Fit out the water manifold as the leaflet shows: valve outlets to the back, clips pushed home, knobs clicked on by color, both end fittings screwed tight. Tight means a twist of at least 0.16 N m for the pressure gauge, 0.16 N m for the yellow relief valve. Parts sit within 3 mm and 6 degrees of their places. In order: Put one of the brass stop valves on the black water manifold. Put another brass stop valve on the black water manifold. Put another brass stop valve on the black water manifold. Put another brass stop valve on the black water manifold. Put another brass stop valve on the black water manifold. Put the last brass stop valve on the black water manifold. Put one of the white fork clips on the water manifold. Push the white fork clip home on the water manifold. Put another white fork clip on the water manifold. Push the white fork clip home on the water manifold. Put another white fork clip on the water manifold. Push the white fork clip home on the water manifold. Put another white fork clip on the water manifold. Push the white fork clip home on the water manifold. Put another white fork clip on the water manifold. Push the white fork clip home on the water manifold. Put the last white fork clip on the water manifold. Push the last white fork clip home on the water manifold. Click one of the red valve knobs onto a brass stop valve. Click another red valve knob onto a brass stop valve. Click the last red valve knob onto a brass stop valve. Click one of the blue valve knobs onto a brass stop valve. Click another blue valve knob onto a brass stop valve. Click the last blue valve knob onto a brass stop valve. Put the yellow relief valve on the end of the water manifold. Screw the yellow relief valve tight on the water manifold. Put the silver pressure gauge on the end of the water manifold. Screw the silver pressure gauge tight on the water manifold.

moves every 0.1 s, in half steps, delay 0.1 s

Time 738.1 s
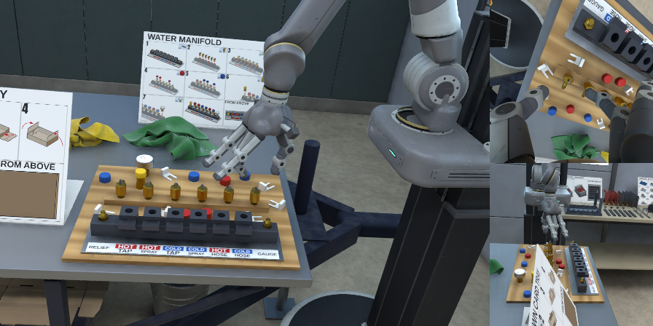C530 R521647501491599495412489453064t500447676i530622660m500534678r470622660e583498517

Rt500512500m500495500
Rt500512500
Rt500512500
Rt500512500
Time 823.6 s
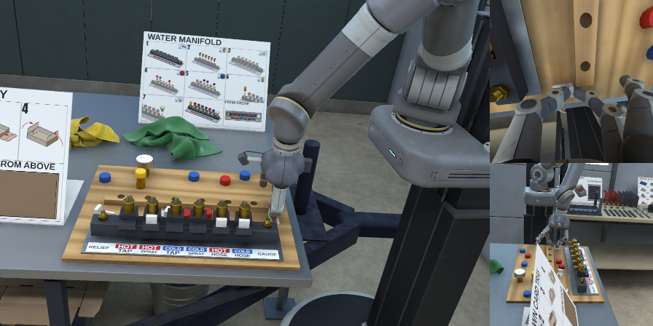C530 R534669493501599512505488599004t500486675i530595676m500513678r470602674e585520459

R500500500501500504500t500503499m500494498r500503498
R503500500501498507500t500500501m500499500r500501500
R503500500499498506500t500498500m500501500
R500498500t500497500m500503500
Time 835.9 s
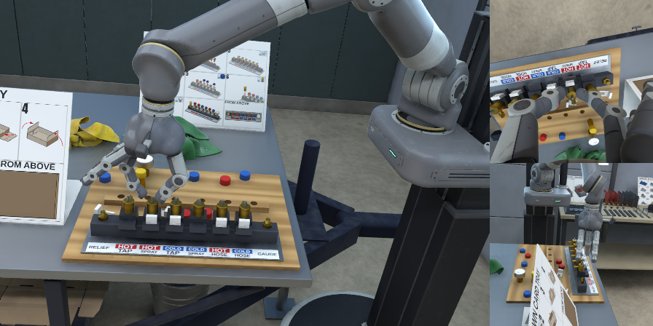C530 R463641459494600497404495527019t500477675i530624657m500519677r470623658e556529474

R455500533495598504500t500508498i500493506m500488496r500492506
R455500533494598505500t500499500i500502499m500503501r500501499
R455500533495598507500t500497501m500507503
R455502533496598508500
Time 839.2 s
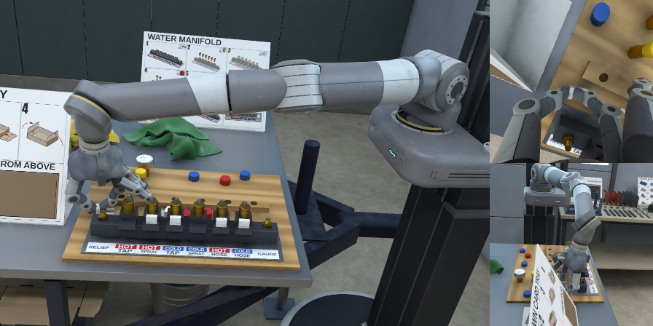C530 R430668481494598520591497542004t500484675i530613667m500512677r470618662e531585476

R525446516500476500500i500497502r500492505
R535448521500470500500i500497502r500492505
R544468529500462500500i500497502r500492505
R550486534502454499500r500492505
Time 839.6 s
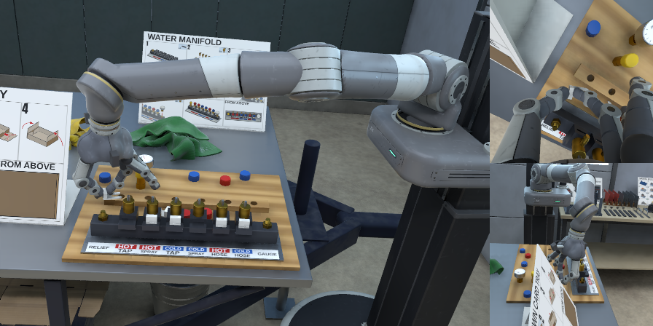C530 R435658484491598518583497556004t500484675i530609669m500512678r470608668e538572467

R553490534502452499500r500492504
R560492539502446499500r500492504
R571498548502436499500r500493503
R580502552502430499500
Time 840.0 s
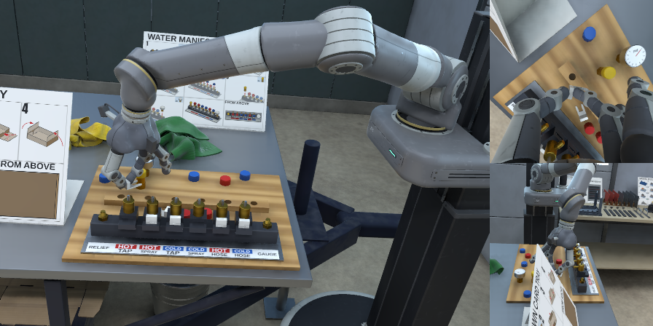C530 R447655492484598514555497583004t500484675i530607671m500512678r470599674e548554462

R581506553502428499500
R581512553502426499500
R578522553500428497500
R575536553500430497500
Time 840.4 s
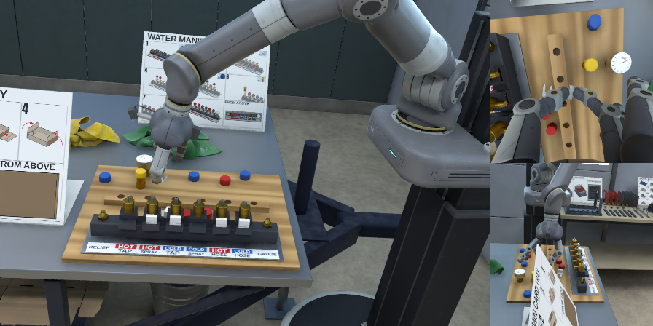C530 R464657504478598504503496600004t500484675i530607671m500512678r470595676e554531474

R561544544499442498500
R537542524499464498500
R519536511500484500500e482508522
R508526504500494500500e485512504
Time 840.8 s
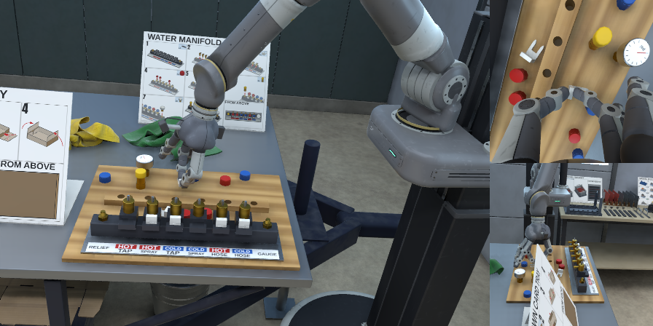C530 R477665512479598495461497592004t500484675i530607671m500512678r470595676e552523493

R501514502e491508502
R498504501e497504502
Re500502500
hold
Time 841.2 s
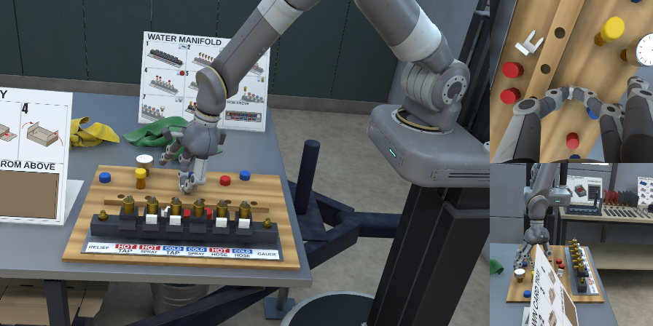C530 R478669513479598494458496591004t500484675i530607671m500511678r470595676e550524494

hold
R500500500497500502500t500504499m500494498
R501502502497500505500t500501500m500499500
Rt500499500m500501500
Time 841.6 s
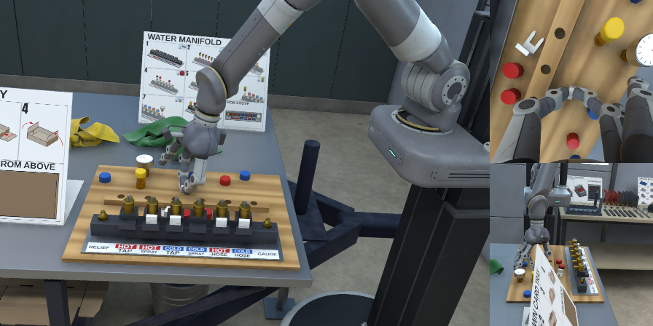C530 R478669512479597494459497591005t500484675i530607671m500512678r470595676e550524495

R501498502500500503500t500497500m500503500
R500486500t500496500m500504500
R500470500500496500500t500501500m500499500
R500450500500482497500t500494500i500507495m500508500r500511495
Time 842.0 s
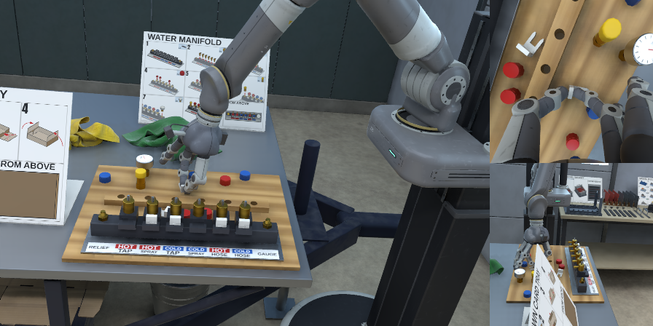C530 R478668513476597493459496591010t500481676i530607671m500514678r470595676e551522497

R499436498503464495500t500490500i500510493m500512500r500516491
R497448500508440494500i500513490r500521488
R497470500509420493500r500519487
R496486501511410491500i500505495r500514490
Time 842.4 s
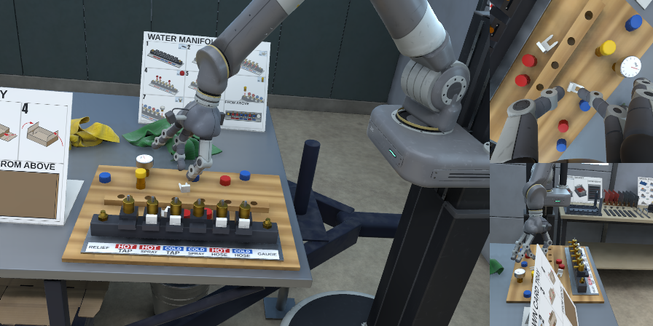C530 R478657513481598490435495576027t500474676i530616664m500524678r470610668e556517499

R496496501513408494500i500505496
R498500497513408497500i500508493r500504497
R499502496514408499500i500507494
R499510498514412502500
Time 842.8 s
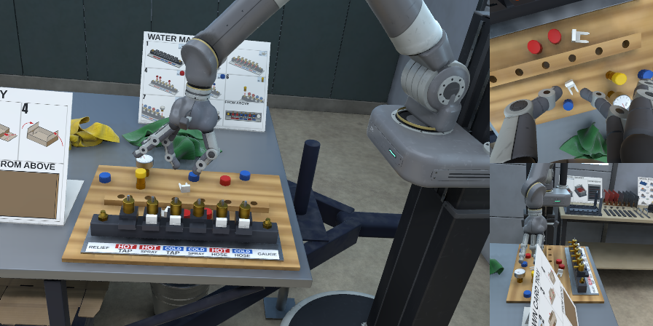C530 R477655512492599491401493515033t500471676i530620661m500527678r470624658e553518504

R499520498511420504500i500502498r500501499
R500528500508440504500
R501528502505462503500
R502518499502482503500i500502498
